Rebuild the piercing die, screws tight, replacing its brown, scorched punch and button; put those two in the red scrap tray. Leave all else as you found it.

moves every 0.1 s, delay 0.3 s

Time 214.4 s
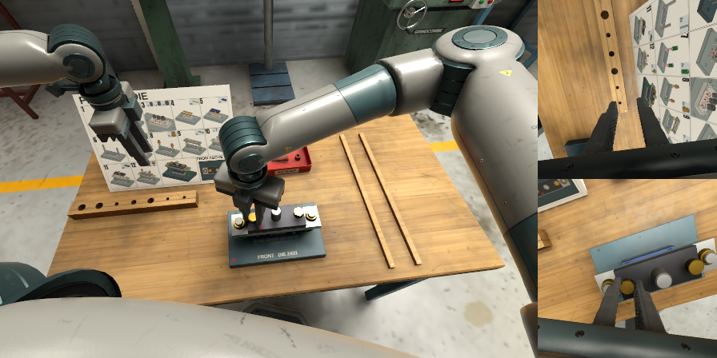C557 R487642313500600500590500456023e568555330 L419626349500600500489500599034e348544303 E512556

R500499498500573500500
R500499498500573500500
R500499498500574500500e501514498
R500499498500574500500
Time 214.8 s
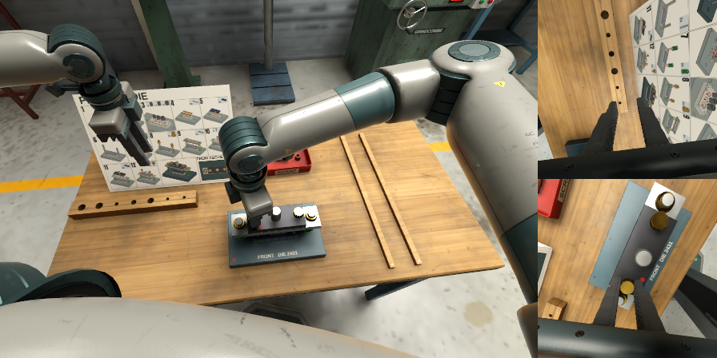C557 R487642313500600500528500404023e569559329 L419626349500600500489500599034e347544303 E512556

R500499498500574500500
R500499498500574501500
R500499498500574501500e504514498
R500499498500573501500
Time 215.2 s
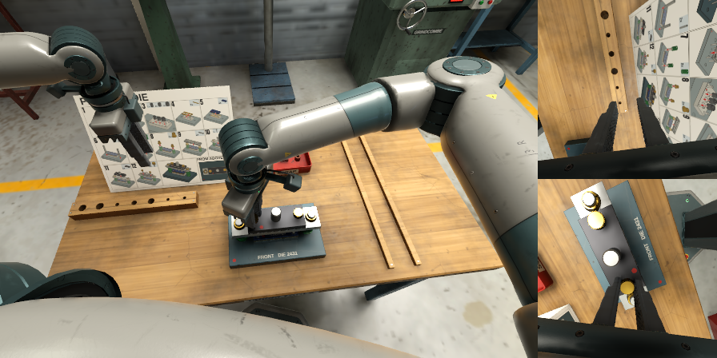C557 R487643313500600500448501414023e569565329 L419627349500600500489500599034e348545304 E512556

R500499498500573501500
R500499498500573501500
R500499499500574501500
R501499499500574501500
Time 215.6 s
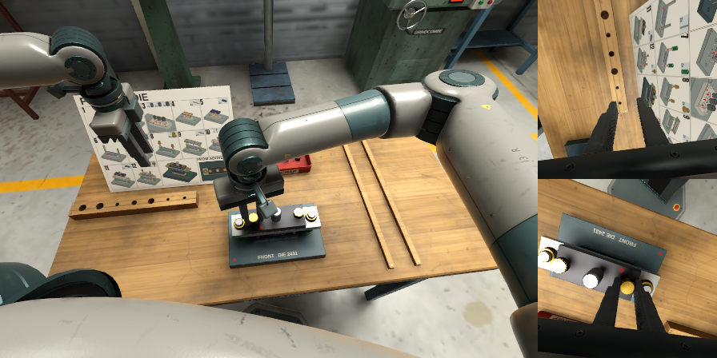C557 R487643313500600500402500480023e570569328 L419626349500600500489500599034e348545304 E512556

R501499499500562501500
R501499499500539501500
R501499498500518500500
hold
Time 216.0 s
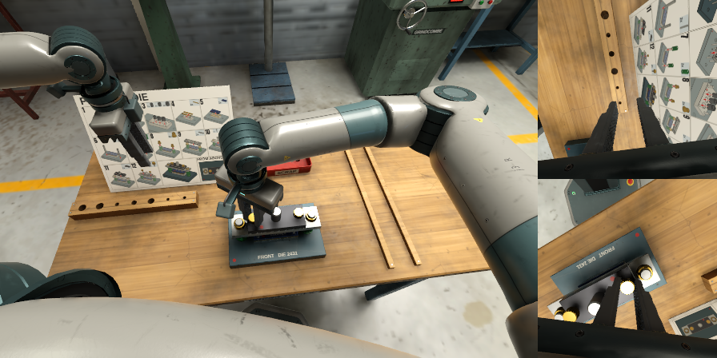C557 R487643313500600500419500559023e570576327 L419626349500600500489500599034e348545304 E512556

hold
hold
R501499498500500500510
R501499498500500500509
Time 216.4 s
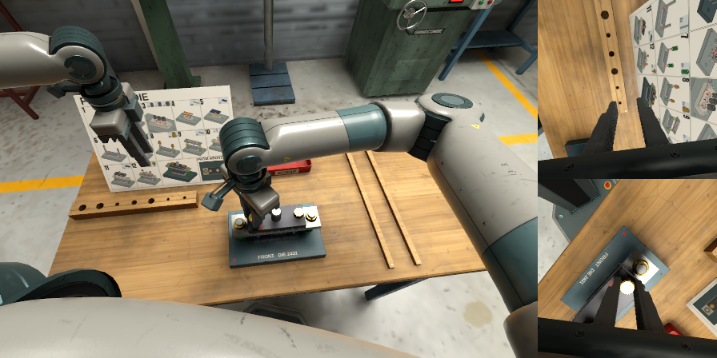C557 R487643313500600500436500576023e571579326 L419626349500600500489500599034e348545304 E512556

hold
hold
R501499500500496500500
R501499499500477500500
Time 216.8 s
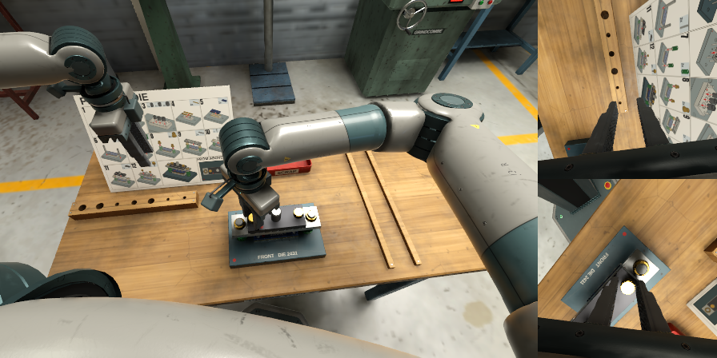C557 R487643313500600500436500577032e571579326 L419626349500600500489500599034e348545304 E512556

R501499499500455501500
R500499499500437501500e499482504
R501499499501430501500
R501499499501427500500
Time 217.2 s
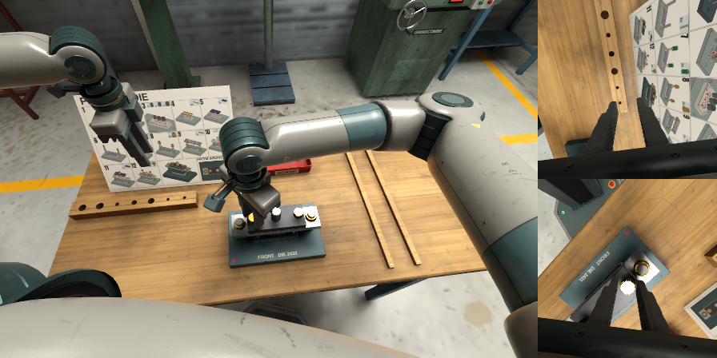C557 R487643313500600500427501568032e571578326 L419626349500600500489500599034e348545304 E512556

R501499498500427500500
R501499498500426500500
R500499499500427500500
R501499499500426500500e498482503
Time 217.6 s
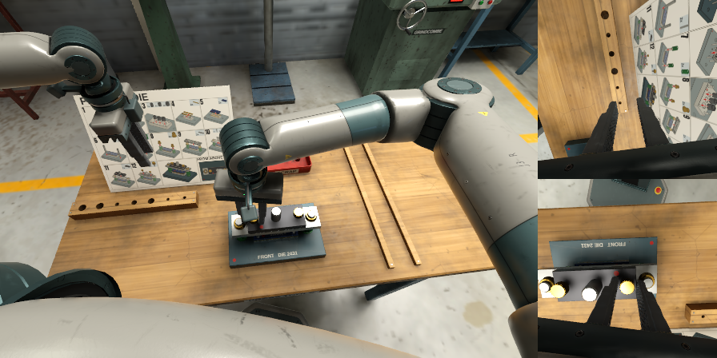C557 R487643313500600500400500497032e571573328 L419626349500600500489500599034e348545304 E512556

R501499499500427500500
R501498499500426500500
R501499498500427501500
R501498499500426501500
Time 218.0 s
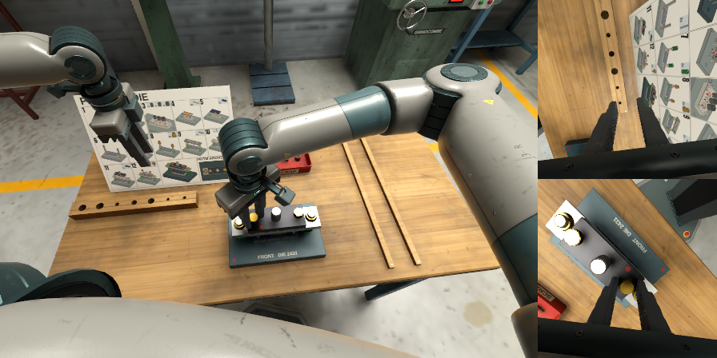C557 R487643313500600500435500424032e570567329 L419626349500600500489500599034e348545304 E512556

R501499499500427500500
R501499499500426500500
R500499498500427500500e494486501
R500499498500427500500 Le500502501
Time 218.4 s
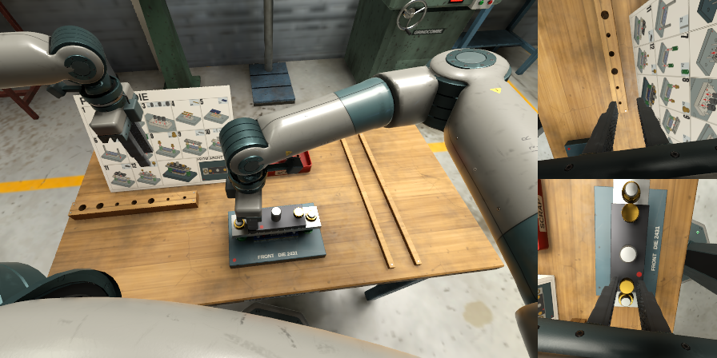C557 R487643313500600500512500401032e569562329 L419626349500600500489500599034e348545304 E512556

R501499499500427500500
R501499499500426500500
R501499499500426500500
R501499499500426500500
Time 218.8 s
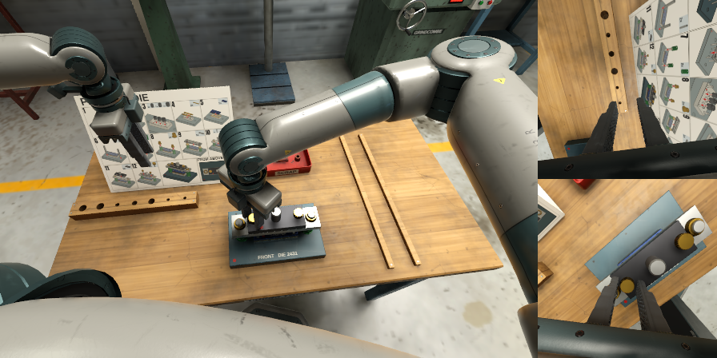C557 R487643313500600500581500441032e568558330 L419627349500600500489500599034e348545304 E512556

R501499499500427500500
R501499499500427500500
R501499498500427500500
R501499498500426500500e496488500 Le501499501
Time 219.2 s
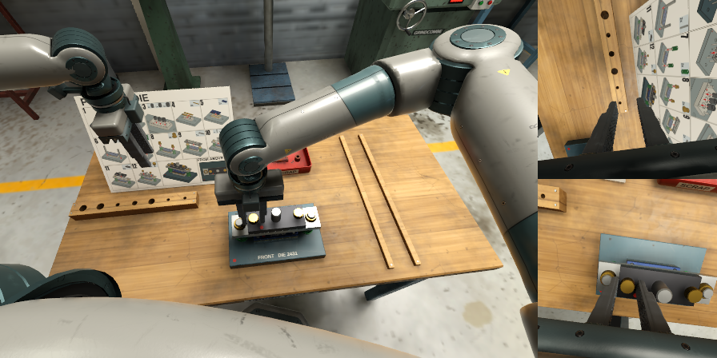C557 R487643313500600500598500520032e568555330 L419627349500600500489500599034e348546304 E512556

R501499498500430500500
R500499499500449500500
hold
hold
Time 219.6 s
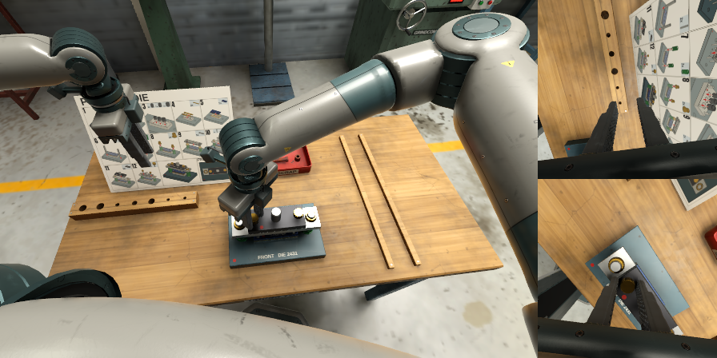C557 R487643313500600500551500586032e567551330 L419626349500600500489500599034e348545304 E512556

R501499499501497500500
hold
hold
hold
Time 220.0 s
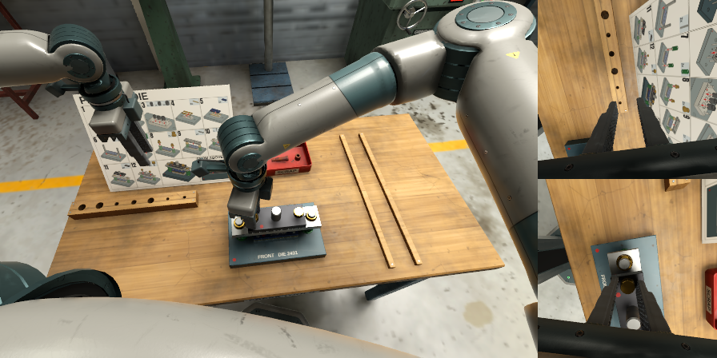C557 R487642313500600500520500598032e566548330 L419626349500600500489500599034e348544304 E512556

R501499498500500500468
hold
hold
hold
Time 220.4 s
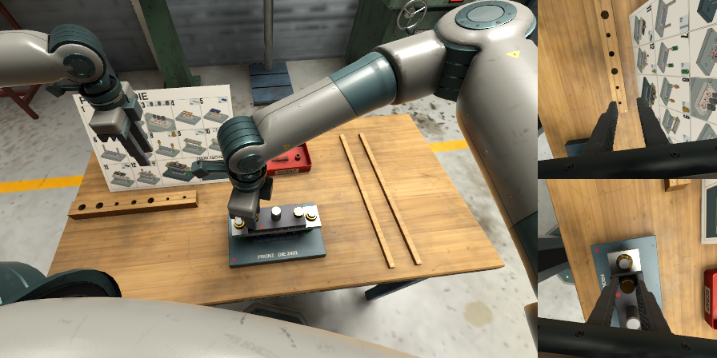C557 R487642313500600500519500598032e566548330 L419626349500600500489500599034e348544304 E512556

R501499498500513501500
R501499498500535501500
R501499498500555501500
R501500498500568500500
R501499498500572500500
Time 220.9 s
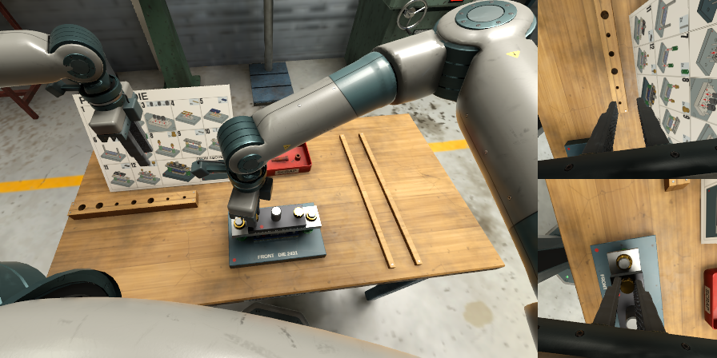C557 R487642313500600500521500598023e566548330 L419626349500600500489500599034e348544304 E512556

R501499498500574500500e502510499
R501499498500574500500
R501499498500574501500
R501499498500574501500
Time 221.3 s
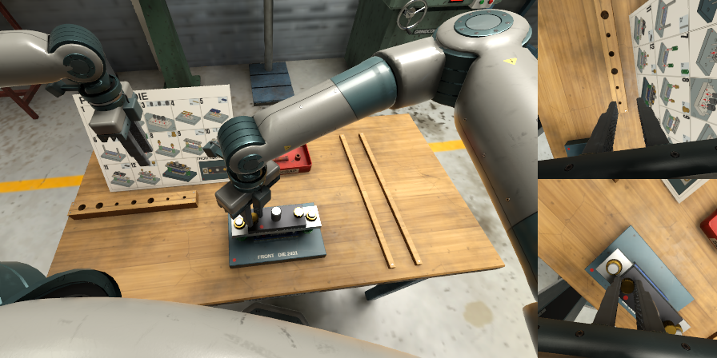C557 R487642313500600500577500564023e567551330 L419626349500600500489500599034e348544304 E512556

R501499498500574501500
R501499498500575501500e503511499
R501499498500575500500
R500499498500574500500
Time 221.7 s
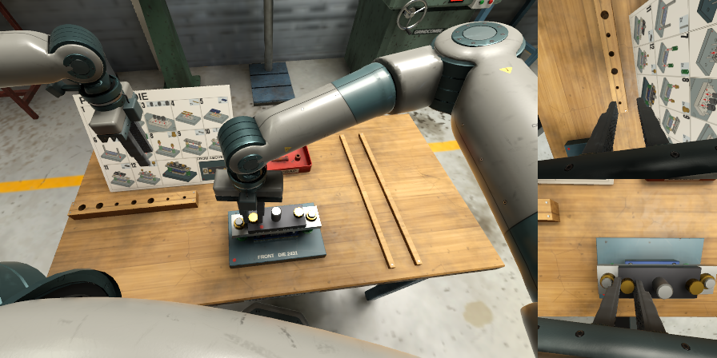C557 R487642313500600500599500487023e568554330 L419626349500600500489500599034e348544304 E512556

R500499498500574500500
R500499498500574500500
R500500498500575500500
R501499498500574500500
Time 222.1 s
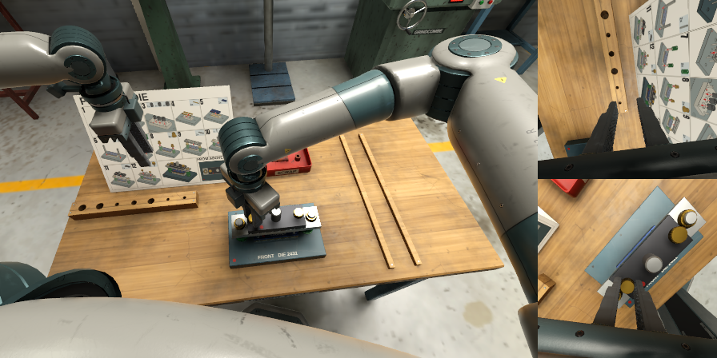C557 R487643313500600500557500418023e568558330 L419626349500600500489500599034e348544304 E512556

R501499498500574500500
R501499498500574500500e502514498
R501499498500574500500
R501499498500574500500
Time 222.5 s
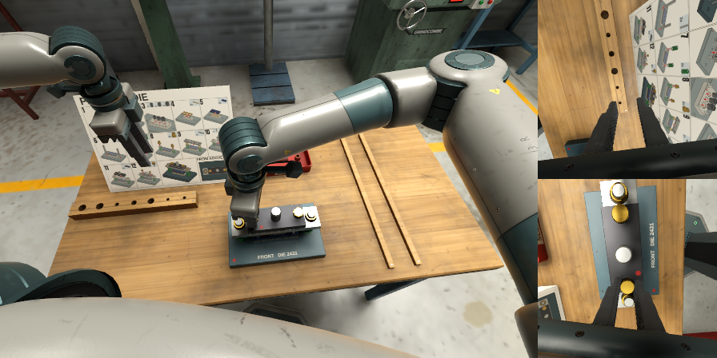C557 R487643313500600500478500403023e569563329 L419626349500600500489500599034e348544304 E512556

R500499498500574500500
R501499498500574500500
R501499498500574500500
R501499498500574500500
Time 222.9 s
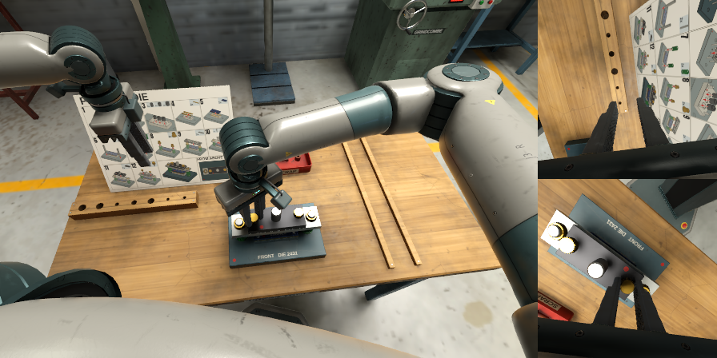C557 R487643313500600500413500451023e570568328 L419626349500600500489500599034e348544304 E512556

R501499498500573500500e500517496
R501499498500561500500
R501499498500539500500
hold
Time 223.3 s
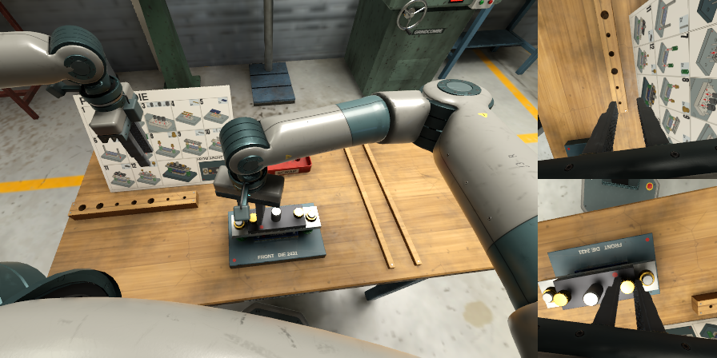C557 R487643313500600500405500532023e571574327 L419626349500600500489500599034e348544304 E512556

hold
hold
hold
R501499498500500500510
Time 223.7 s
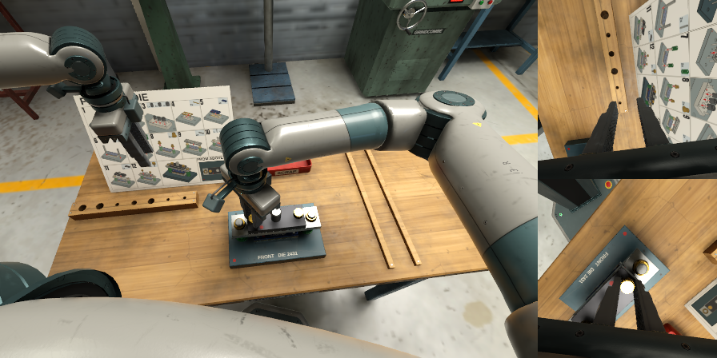C557 R487643313500600500435500576023e571578326 L419626349500600500489500599034e348544304 E512556

R501499498500500500509
R501499499500496500500
R501500500500477500500
R501500500500454500500
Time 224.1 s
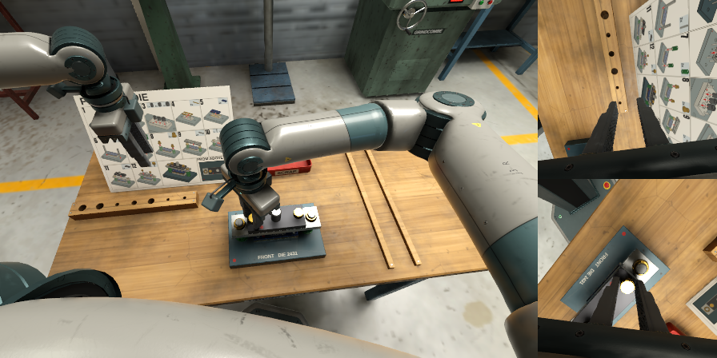C557 R487643313500600500436500577033e571578326 L419626349500600500489500599034e348544304 E512556

R501499499500437500500
R500499499500429500500
R501499498500427500500
R501499499500427500500e498480504
